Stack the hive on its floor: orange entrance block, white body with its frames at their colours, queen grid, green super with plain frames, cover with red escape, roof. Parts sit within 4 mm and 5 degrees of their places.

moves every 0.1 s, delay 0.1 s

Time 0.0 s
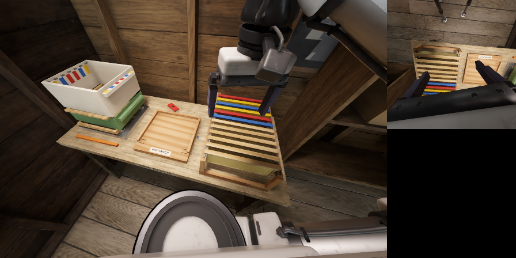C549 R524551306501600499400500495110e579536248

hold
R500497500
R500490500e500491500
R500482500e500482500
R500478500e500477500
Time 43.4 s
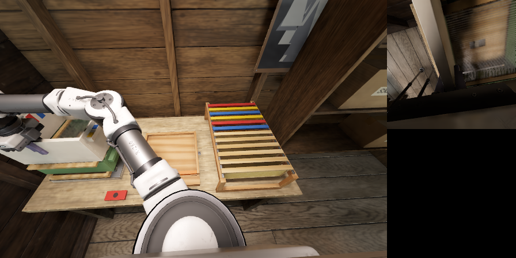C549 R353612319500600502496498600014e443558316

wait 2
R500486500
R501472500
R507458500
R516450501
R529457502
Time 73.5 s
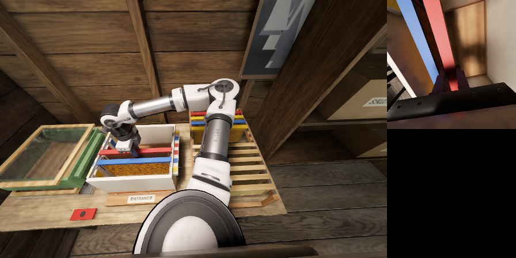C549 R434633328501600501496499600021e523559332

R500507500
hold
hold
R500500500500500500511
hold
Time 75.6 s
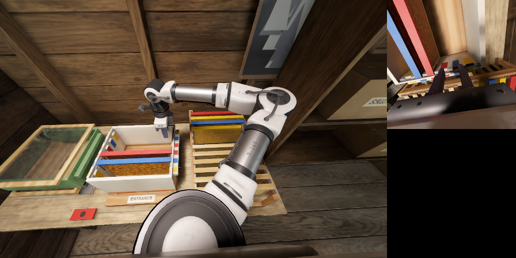C549 R470622349501600500496500600032e552556316

R549507529
R548507529
R548508529
R548508529
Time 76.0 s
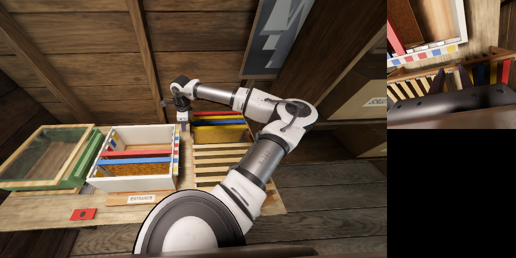C549 R491625361501600500496500600032e563560308

R547507528
R539505523
R529504517
R516503509
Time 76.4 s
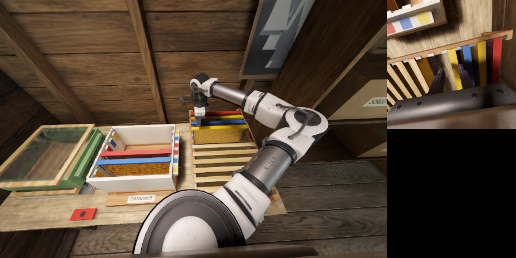C549 R509628371501600500496500600032e568563303

hold
R500500500500499500500
hold
hold
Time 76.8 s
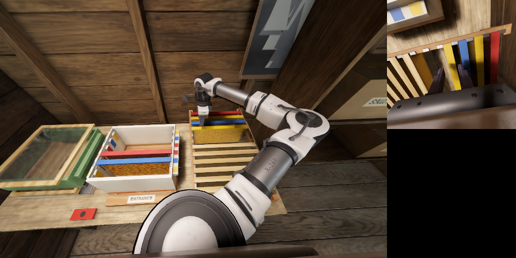C549 R512628373501600500495500600032e568563303

hold
hold
R499500500
R498500500
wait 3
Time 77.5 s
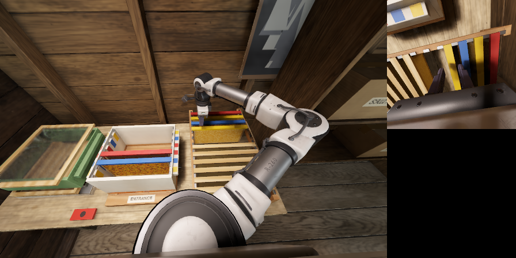C549 R511628373501600500495500600032e568563303

R512501500
R525503501
R538506502
R545508502
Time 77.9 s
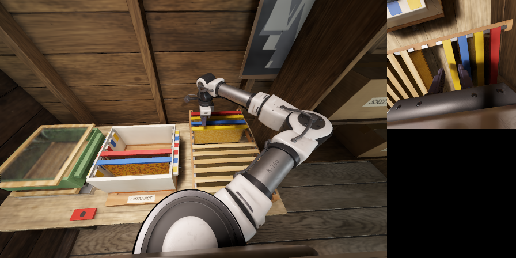C549 R516629373501600500495500600032e570564301

R546510502
R541513502500500499500
R530520502
R519526501
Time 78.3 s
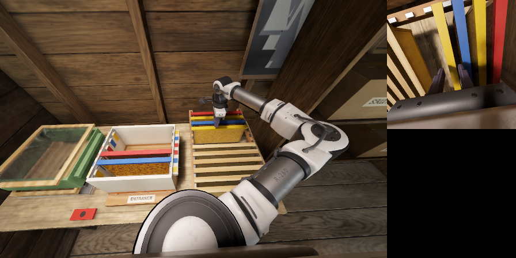C549 R534633373501600500495500600032e575566294

R509527500e503518498
R503523500e501514500
R500513500e500509501
Re500502500
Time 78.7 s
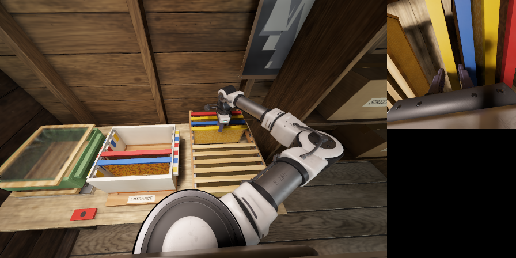C549 R539643373502600500495500600032e576573292

hold
R500500500500501500468
hold
R500500500500500500500
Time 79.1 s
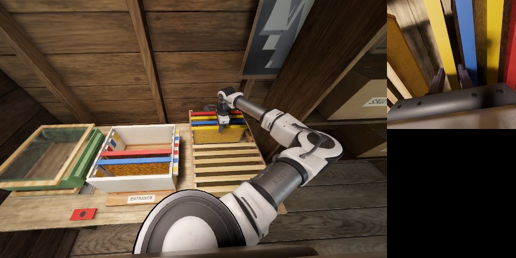C549 R539644373502600500495500600032e576573293

hold
hold
hold
hold
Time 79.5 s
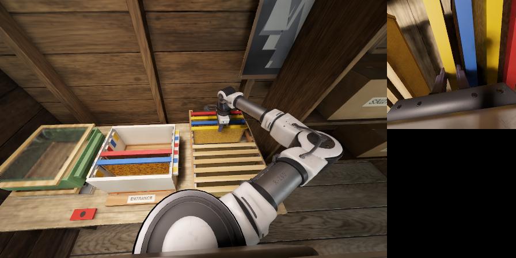C549 R539644373502600500495500600022e576573293

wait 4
R501500500
hold
hold
R500487500
R500472500
R500455500
R499446500
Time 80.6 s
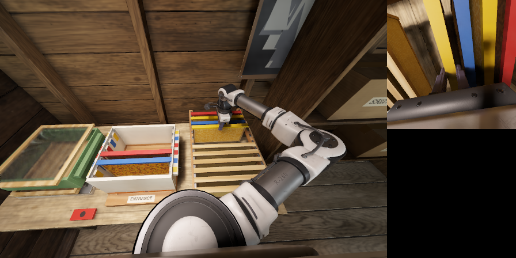C549 R539639373502600500495500600021e576570292

R499442500
R500442500
R500443500
R498443499
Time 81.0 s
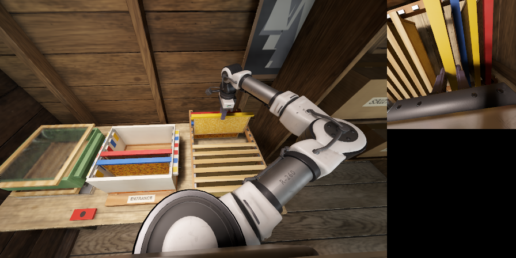C549 R539616373502600500495500600021e575559291

R493444496
R488447492
R479455486
R470465480
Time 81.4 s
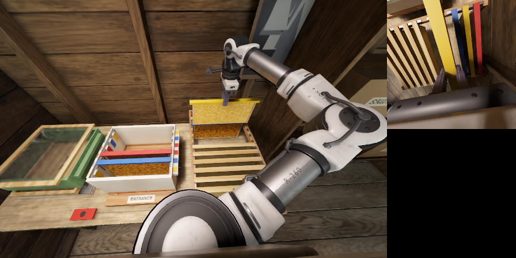C549 R536593372502600500496500600021e572547290

R461478475
R456489471
R453498469
R453503469
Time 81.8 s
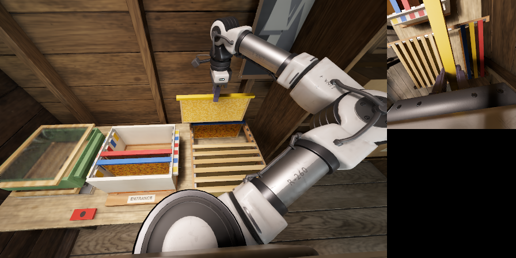C549 R521583362502600500496500600021e570540288

R452505469
R452506469e495507514
R453506469e494510518
R453505469
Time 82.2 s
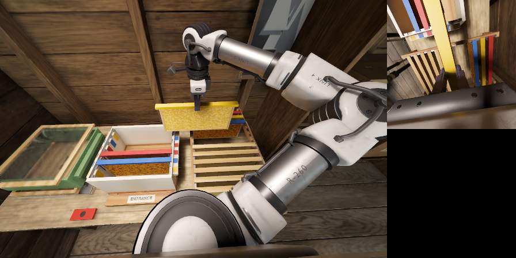C549 R501585350502600500496500600021e568539291

R453505469e485500520
R452505469e483505526
R453505469e479501526
R453505470e474501528
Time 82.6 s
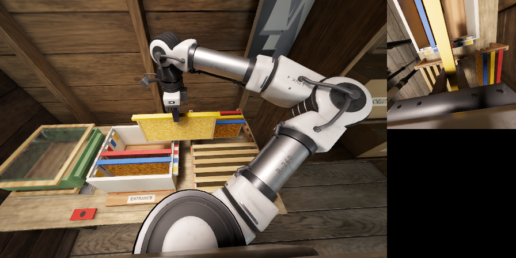C549 R481587337502600500496500600021e562541300

R453505469500501500500e470504531
R453505469e465501531
R453505470e461504532
R453505469e456502530
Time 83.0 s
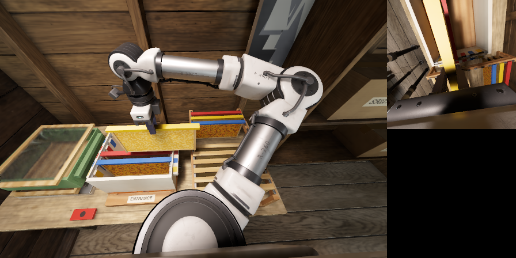C549 R461590324502600500497500600021e550541312

R453505469e452504529
R455504471e450504526
R462503476e457502519
R472502482
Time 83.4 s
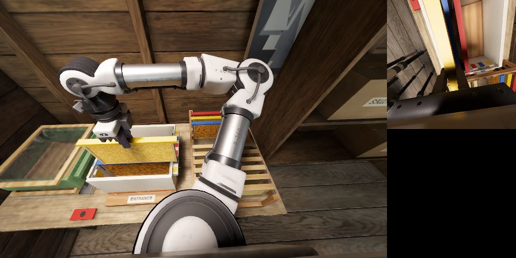C549 R442592312502600501497499600021e531542324

R485501490
hold
hold
hold
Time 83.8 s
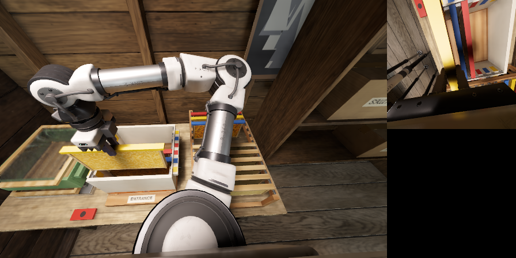C549 R434593307501600501497499600021e522541327

R500513500
R500528500
R500543500
R500551500
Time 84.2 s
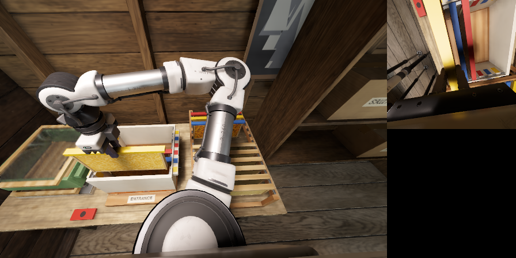C549 R434599307501600501497500600021e522544328

R500555499
R500554499
R500544499500499500500
R500532500
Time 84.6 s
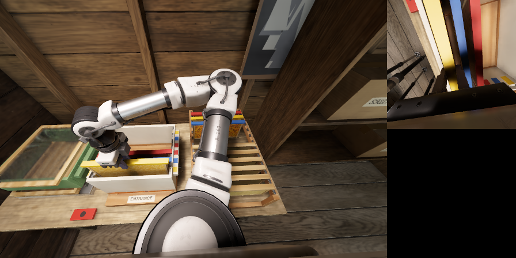C549 R435621307501600500496500600021e521552331

R500516500
R501505500
hold
R500499500
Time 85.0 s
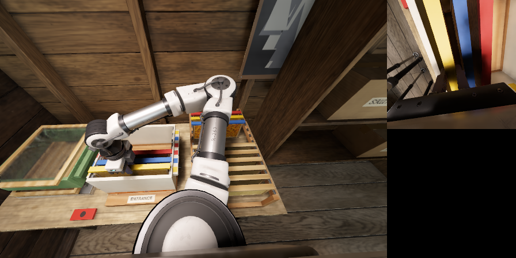C549 R435630307501600500496500600021e520556332

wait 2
R499501500
R499506500
R500511500
R500513500
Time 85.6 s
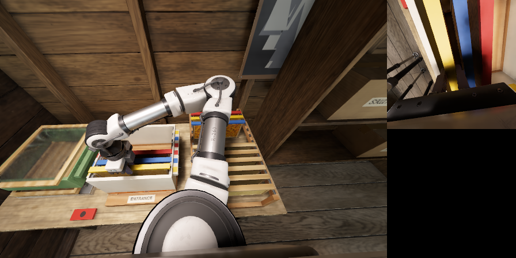C549 R435631307501600501496500600021e519557333

R500512499
R500508500
R500502500
hold
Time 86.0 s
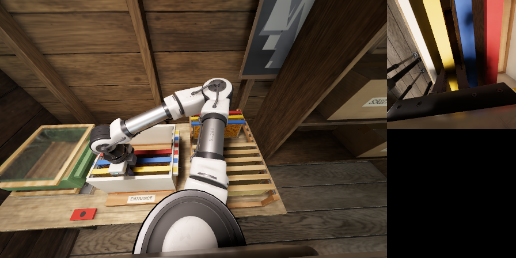C549 R435636307502600501495500600022e518559333

hold
R500500500500501501511
hold
hold
hold
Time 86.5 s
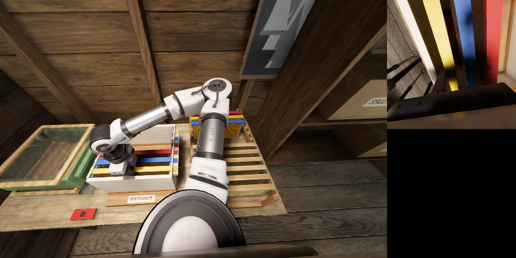C549 R435636307502600501496500600021e518559333

hold
hold
R500493500
R500481500
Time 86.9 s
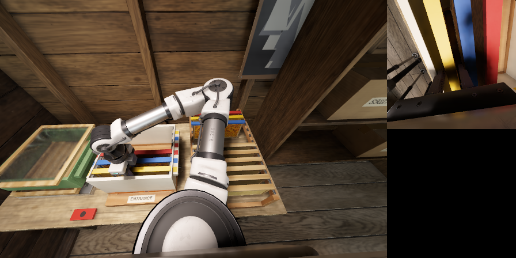C549 R435636307501600501496500600032e518559333

R502469502e508490496
R506462506e513486493
R513466513
R520477521
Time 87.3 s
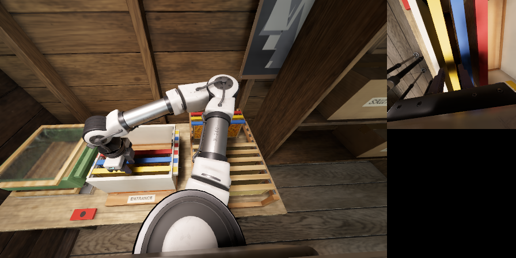C549 R436625308501600501496499600032e522555332

R527489529
R534499535
R538504538
R539506539
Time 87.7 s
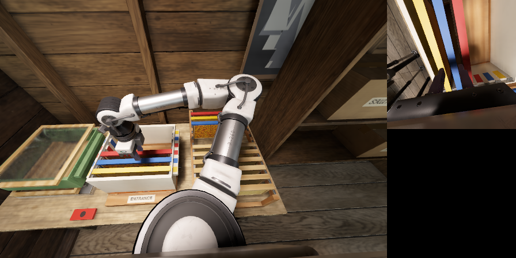C549 R446619319501600500496500600032e536554326

R538506540
R538507539501499500500
R538506539
R539506539
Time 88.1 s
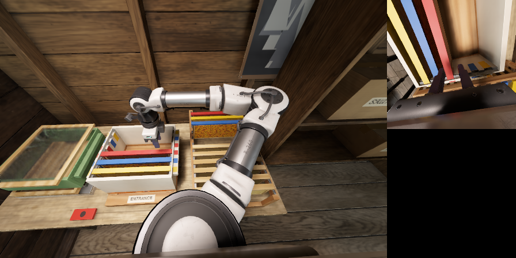C549 R462621335501600500496500600032e551558318

R539506539
R538506539
R538505540
R538505540
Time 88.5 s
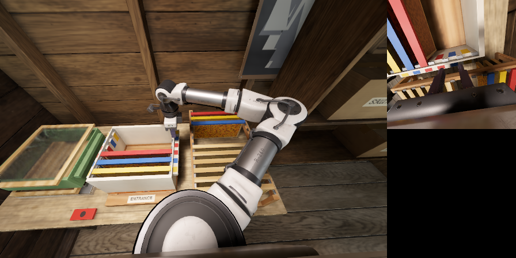C549 R479624351501600500495500600032e560561311

R538506539
R538506539
R538506539
R538506539
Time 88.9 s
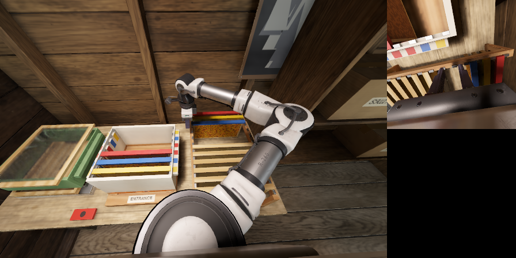C549 R495626367501600500495500600032e563564308

R534505534
R526504527
R516502517
R507501508
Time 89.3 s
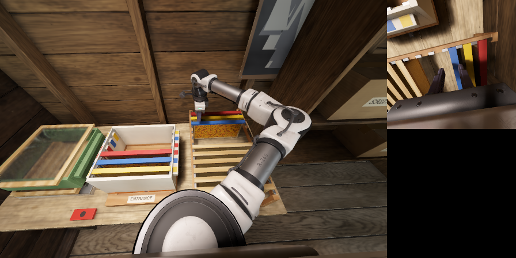C549 R509628381501600501495500600032e563566309

hold
hold
hold
hold
R511501500
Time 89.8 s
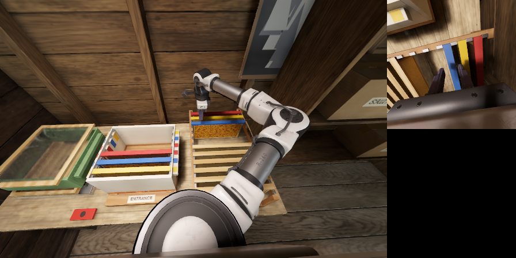C549 R511628383501600501495499600032e563567309

R524503501499500500500
R538506502
R545507502
R546510502
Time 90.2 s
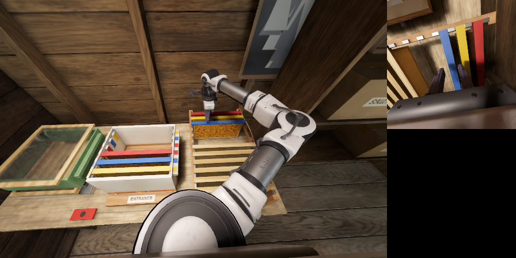C549 R522629384501600500495500600032e566567306

R541513502
R530521501
R518527501
R508527500
